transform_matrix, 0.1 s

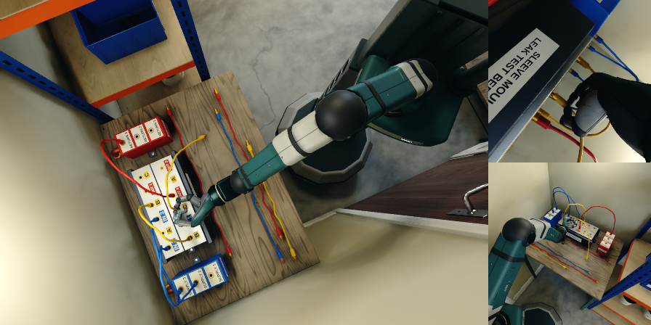R 649 -460 144, 29 -94 -15, 95 30 -2, 0, tips 18 35 106, 19 53 108, 6 43 73. Base. Camera 522 -269 1032, -11 -6 -99, -42 91 -1
matrix: -0.061 0.955 0.291 0.649 0.142 0.296 -0.944 -0.460 -0.988 -0.016 -0.153 0.144; gripper: 0.000; thumb: 0.018 0.035 0.106; index: 0.019 0.053 0.108; middle: 0.006 0.043 0.073
base: 0.000 0.000 0.000

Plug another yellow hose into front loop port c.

matrix: -0.060 0.955 0.292 0.649 0.139 0.297 -0.945 -0.460 -0.988 -0.016 -0.151 0.143; thumb: 0.018 0.039 0.105; index: 0.019 0.050 0.106; middle: 0.006 0.043 0.071
